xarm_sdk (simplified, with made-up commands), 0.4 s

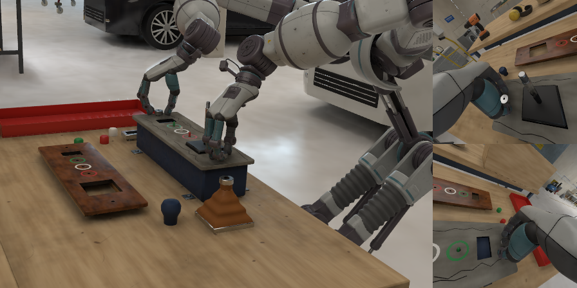R 713 -38 123, 1 2 -100, 92 -39 0, 32, tips 22 32 153, 29 84 155, 5 85 154. L 641 356 122, -1 1 -100, -76 -65 0, 33, tips 21 -31 153, 30 -84 154, 6 -85 154. Base. Camera 1107 1713 606, -30 -90 -31, -95 30 6
right.set_servo_cartesian([712.9, -37.8, 122.8, 179.9, -1.3, 67.3])
right.set_gripper_position(231)
right.move_thumb(21.6, 31.7, 153.3)
right.move_index(29.4, 84.1, 154.8)
right.move_middle(5.3, 84.9, 154.2)
left.set_servo_cartesian([641.4, 356.5, 122.4, -179.9, 0.6, -49.6])
left.set_gripper_position(235)
left.move_thumb(20.7, -31.3, 153.0)
left.move_index(29.9, -84.3, 154.3)
left.move_middle(5.6, -84.8, 154.5)
base.move(0.0, 0.0, 0.0)

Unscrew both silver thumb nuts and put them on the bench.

right.set_servo_cartesian([713.7, -37.9, 121.7, 179.9, -0.1, 27.2])
right.set_gripper_position(229)
right.move_thumb(21.4, 31.6, 153.4)
right.move_index(29.4, 83.9, 154.8)
right.move_middle(5.3, 84.8, 154.2)
left.set_servo_cartesian([639.3, 356.2, 121.6, -179.9, 0.1, -90.1])
left.set_gripper_position(237)
left.move_thumb(20.8, -31.0, 152.9)
left.move_index(29.8, -84.7, 154.3)
left.move_middle(5.6, -84.7, 154.5)
base.move(-0.1, 0.0, 0.0)
